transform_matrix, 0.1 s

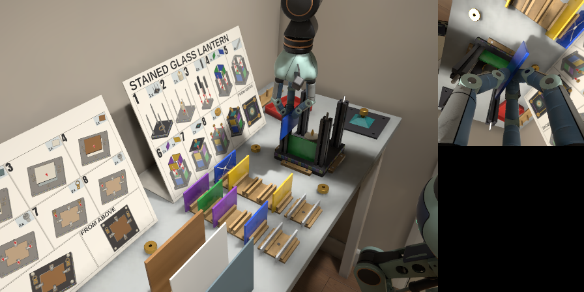R 366 43 956, 1 0 -100, 99 -17 1, 1, tips 0 -9 146, 7 5 145, -5 5 146. Base. Camera 158 774 1396, 39 -71 -58, -89 -46 -3
matrix: 0.168 0.986 0.006 0.366 0.986 -0.168 0.005 0.043 0.006 0.005 -1.000 0.956; gripper: 0.001; thumb: 0.000 -0.009 0.146; index: 0.007 0.005 0.145; middle: -0.005 0.005 0.146
base: 0.000 0.000 0.000

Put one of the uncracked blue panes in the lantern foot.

matrix: 0.169 0.986 -0.001 0.353 0.986 -0.169 -0.002 0.005 -0.002 0.000 -1.000 0.985; gripper: 0.000; thumb: 0.000 0.005 0.139; index: -0.007 -0.004 0.135; middle: 0.010 -0.006 0.134
